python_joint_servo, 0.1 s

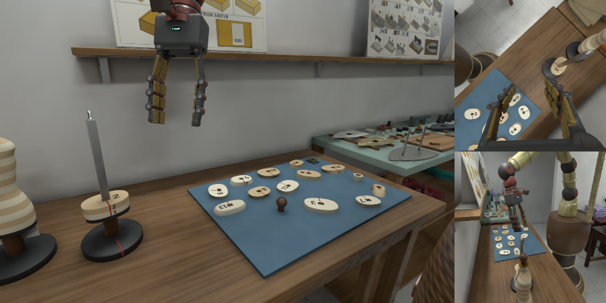R joints -21 19 23 80 18 64 61, 571 290 265, -18 22 -96, 75 66 1, 69. Torso joints 184. Camera 148 473 355, 76 -55 -34, -58 -81 1
arm.servo_j([-0.367, 0.331, 0.396, 1.396, 0.309, 1.123, 1.070])
arm.gripper.move(0.069)
torso.move(0.184)

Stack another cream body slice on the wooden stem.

arm.servo_j([-0.317, 0.308, 0.438, 1.452, 0.250, 1.132, 0.763])
